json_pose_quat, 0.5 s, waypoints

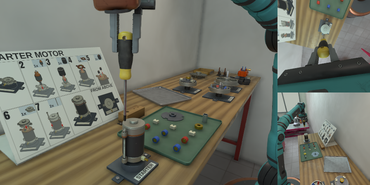R 558 457 313, 1 0 -100, -97 -24 -1, 30. Camera 387 825 339, 34 -90 -29, -93 -36 3
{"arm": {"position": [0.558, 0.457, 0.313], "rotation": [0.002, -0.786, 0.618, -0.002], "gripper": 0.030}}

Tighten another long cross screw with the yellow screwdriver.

{"arm": {"position": [0.557, 0.458, 0.295], "rotation": [0.001, -0.983, 0.184, -0.001], "gripper": 0.023}}
